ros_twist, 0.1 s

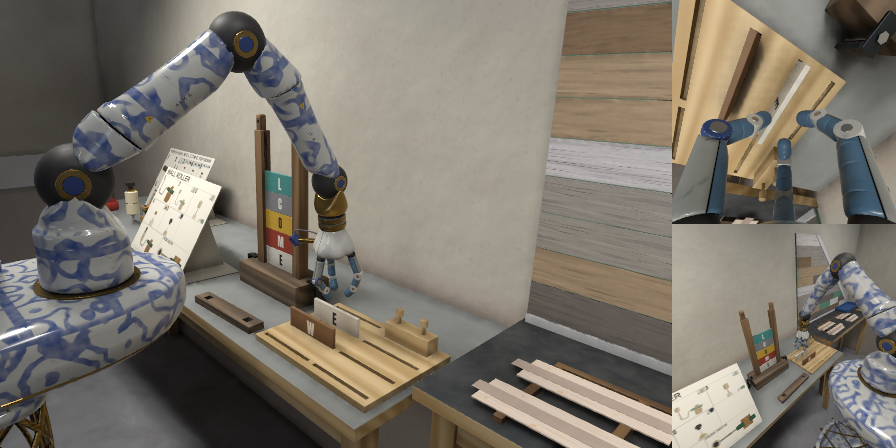R 536 -103 62, 11 0 -99, 99 -3 11, 34, tips 0 -25 146, 22 12 146, -21 13 147. Base. Camera -173 -823 497, 67 69 -27, 72 -70 2

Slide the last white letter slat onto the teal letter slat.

twist: {linear: {x: 0.000, y: 0.000, z: 0.000}, angular: {x: 0.00, y: 0.00, z: 0.00}}
gripper: {position: 0.034}
thumb: {thumb_x: 0.000, thumb_y: 0.000, thumb_z: 0.000}
index: {index_x: 0.000, index_y: 0.000, index_z: 0.000}
middle: {middle_x: 0.000, middle_y: 0.000, middle_z: 0.000}
cmd_vel: {linear: {x: 0.000, y: 0.000}, angular: {z: 0.00}}
